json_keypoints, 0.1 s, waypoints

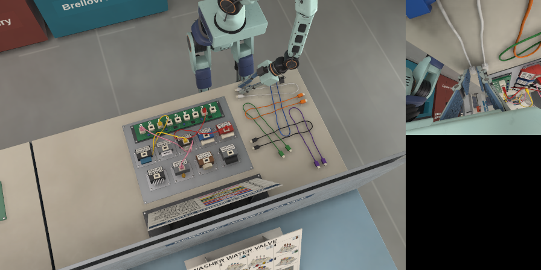R 308 -25 27, -14 -63 -77, 98 -21 -1, 21. Base. Camera 1022 -540 1550, -33 15 -93, 34 94 3
{"arm": {"points": [324.9, 50.5, 119.3, 288.0, -20.5, 27.5, 328.1, -29.2, 27.3]}, "base": [0.0, 0.0, 0.000]}

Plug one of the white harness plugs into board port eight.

{"arm": {"points": [324.8, 49.8, 115.9, 288.0, -20.4, 23.5, 328.1, -29.3, 23.4]}, "base": [0.0, -1.0, 0.000]}
